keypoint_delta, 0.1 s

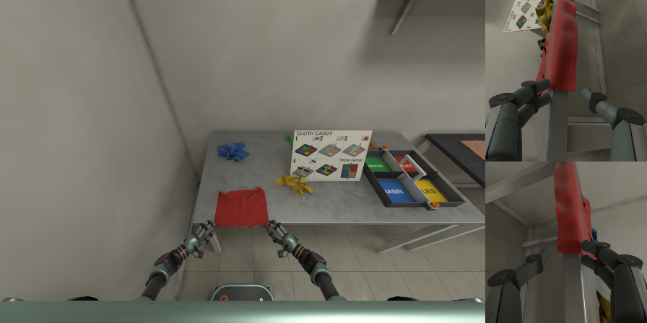R 136 826 284, -67 23 70, 0 -95 31, 42, tips 0 -30 146, 12 29 147, -12 29 147. L -152 826 282, 67 23 71, 0 95 -31, 42, tips 0 30 146, 12 -29 147, -12 -29 147. Base. Head 0 49. Camera 1610, 0 75 66, 100 0 0

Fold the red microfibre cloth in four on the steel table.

R487500516500506498500497501t500500500i500500500m500500500 L514501516500500502500499501t500500500i500500500m500500500 B500500500
